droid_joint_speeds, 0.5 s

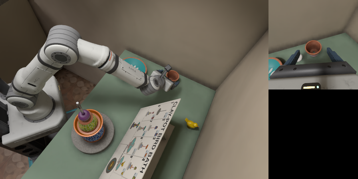R joints 22 36 99 -91 -36 -120, 742 -133 81, 75 33 -58, 41 -91 0, 96. Torso joints 353. Base. Camera 341 -541 859, 22 45 -86, 92 -39 3

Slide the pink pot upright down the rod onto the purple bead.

[-0.09, 0.18, -0.17, 0.11, 0.05, -0.05, 0.26, 0.000, 0.000, 0.000, 0.000]
